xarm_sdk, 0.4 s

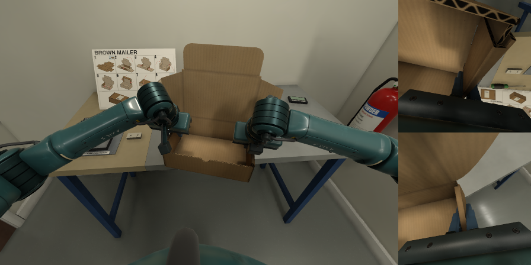R 464 -185 989, 50 -14 -86, -28 -96 -1, 9. L 532 36 993, 49 -14 -86, 28 96 1, 9. Base. Head -4 41. Camera 113 -6 1354, 75 -5 -66, -7 -100 0
right.set_servo_cartesian([464.3, -184.7, 989.1, -179.4, -31.2, -16.8])
right.set_gripper_position(67)
left.set_servo_cartesian([531.7, 35.5, 992.7, 179.6, 30.5, 163.5])
left.set_gripper_position(67)
base.move(0.0, 0.0, 0.0)
head.move(-4.0, 40.9)

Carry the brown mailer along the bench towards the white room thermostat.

right.set_servo_cartesian([454.1, -189.7, 989.1, -179.5, -30.7, -19.2])
right.set_gripper_position(2)
left.set_servo_cartesian([534.0, 26.7, 991.6, 180.1, 31.1, 161.2])
left.set_gripper_position(1)
base.move(0.0, -0.1, 0.0)
